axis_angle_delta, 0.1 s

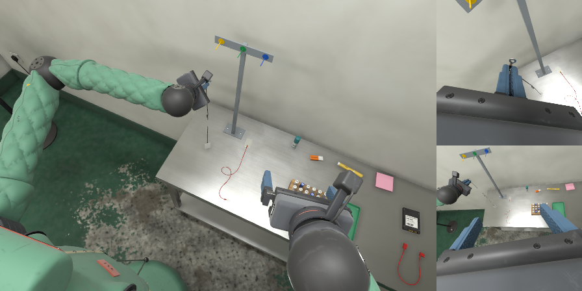R 440 -393 744, 72 20 -66, 22 -97 -7, 110. L 777 -22 486, 84 4 -54, -35 -71 -61, 4. Camera 203 -330 1235, 44 19 -88, 43 -90 2

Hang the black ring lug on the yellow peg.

right position: -0.1 0.0 0.0; rotation: -0.54 -0.82 0.17 0.1
left position: 0.7 0.3 2.9; rotation: -0.84 -0.26 0.47 16.0; gripper: 0.0
